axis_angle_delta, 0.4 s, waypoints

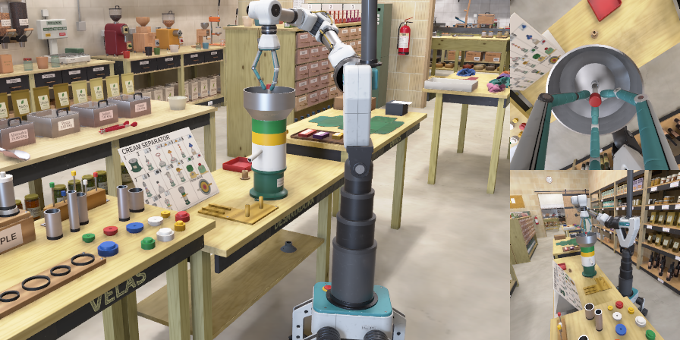R 350 -238 444, -1 0 -100, -100 -5 1, 24, tips 0 -18 199, 16 9 199, -16 9 199. Base. Camera 128 1944 773, 12 -95 -29, -99 -13 0

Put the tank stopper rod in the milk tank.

position: 0.0 0.0 5.3; rotation: -0.05 -1.00 -0.06 0.1; gripper: 5.8; thumb: 0.0 -1.9 0.1; index: 1.6 0.9 0.1; middle: -1.5 0.8 0.1
base: 0.0 0.0 0.0
